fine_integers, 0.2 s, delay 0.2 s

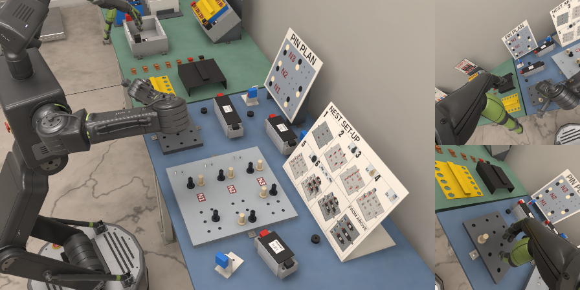R 439 -42 86, 0 -1 -100, 96 27 0, 28, tips 15 25 125, 24 68 125, 6 68 125, -10 40 66, -21 39 59. L 360 36 434, 0 0 -100, -100 0 0, 96, tips 15 12 123, 21 -106 124, 4 -106 125, -13 -107 122, -28 -104 102. Base. Camera -74 -1247 1174, 38 62 -69, 85 -53 0
43908,-4191,8612,18890,24990,-60,2822,1488,2501,12484,2377,6794,12536,624,6850,12499,-979,4023,6581,-2117,3921,5931,35970,3644,43441,22227,-22187,-26,9600,1505,1199,12309,2109,-10565,12424,398,-10619,12530,-1254,-10689,12154,-2814,-10437,10222,0,0,0

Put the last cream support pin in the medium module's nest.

43788,934,3739,16153,26829,-42,2851,1495,2487,12443,2374,6808,12535,621,6923,12494,-989,4089,6502,-2087,3924,5931,35976,3721,43425,22225,-22191,-20,9600,1505,1199,12309,2109,-10565,12424,398,-10619,12530,-1254,-10689,12154,-2814,-10437,10222,0,0,0
